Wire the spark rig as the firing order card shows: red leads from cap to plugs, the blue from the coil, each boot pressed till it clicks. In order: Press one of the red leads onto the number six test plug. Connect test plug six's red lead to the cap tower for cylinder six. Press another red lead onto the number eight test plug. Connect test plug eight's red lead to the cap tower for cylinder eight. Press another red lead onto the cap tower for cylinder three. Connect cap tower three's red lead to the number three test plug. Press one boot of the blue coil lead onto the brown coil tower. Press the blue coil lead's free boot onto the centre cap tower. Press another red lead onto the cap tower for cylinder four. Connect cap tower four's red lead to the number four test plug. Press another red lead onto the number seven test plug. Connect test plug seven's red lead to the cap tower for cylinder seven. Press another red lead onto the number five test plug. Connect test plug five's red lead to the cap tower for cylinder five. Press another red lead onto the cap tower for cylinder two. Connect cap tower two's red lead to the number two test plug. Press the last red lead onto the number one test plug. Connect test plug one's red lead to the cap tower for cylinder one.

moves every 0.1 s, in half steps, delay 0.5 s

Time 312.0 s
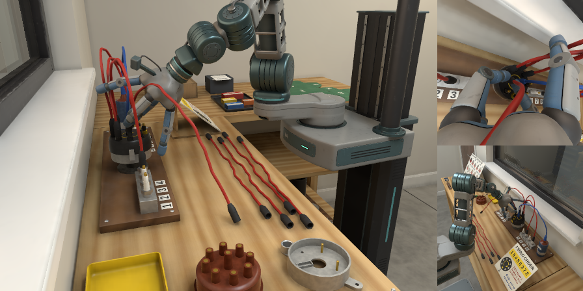C521 R445565466429571507518508598009t500488656i602500654m500516657r398500654e528488508

hold
hold
hold
R500500500502500495500
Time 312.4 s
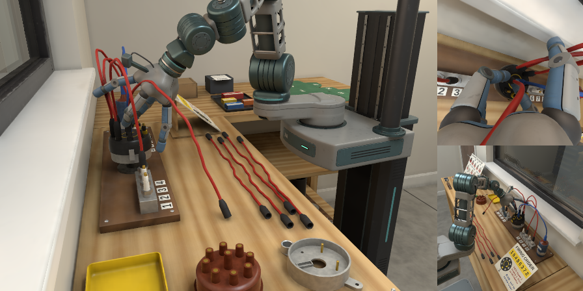C521 R444565466435575508520508598009t500488656i599500655m500516657r401500655e526488509

R499498498504500489500
R499498498506500488500
R501500497506500488500
R501502497
R499504498501500497500
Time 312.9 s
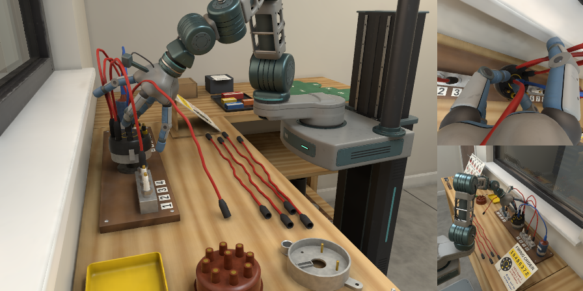C521 R444565466435575507520508598009t500488656i598500655m500516657r402500655e527488509

R500506500
R500506500
R500506500
R500506500
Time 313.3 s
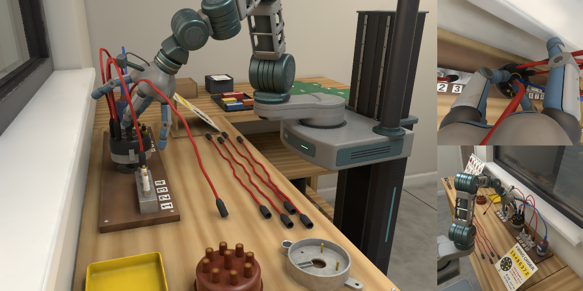C521 R444565466441580510520502598009t500488656i598500655m500516657r402500655e525489507

R500506500
Ri499500501r501500501
hold
hold
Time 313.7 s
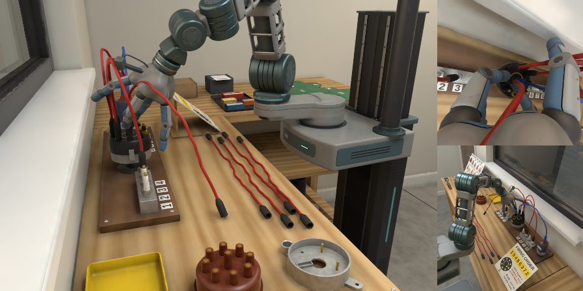C521 R444566466442580511520502598009t500488656i598500655m500516657r402500655e525489506

R498506501t500524484m500462471
R498510501t500525483m500460469
R500512500t500526482m500460468
R499512498
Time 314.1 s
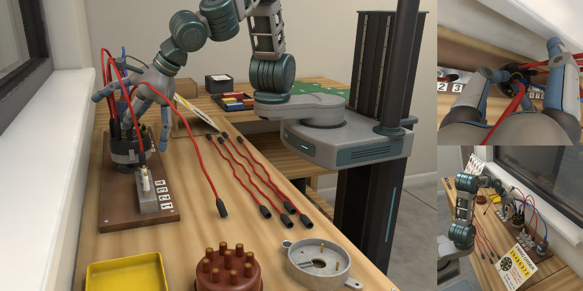C521 R444566466441580511520502598009t500488656i598500656m500516657r402500656e525489506

hold
hold
R500514500t500526482m500458466
R500520500t500527481m500457465
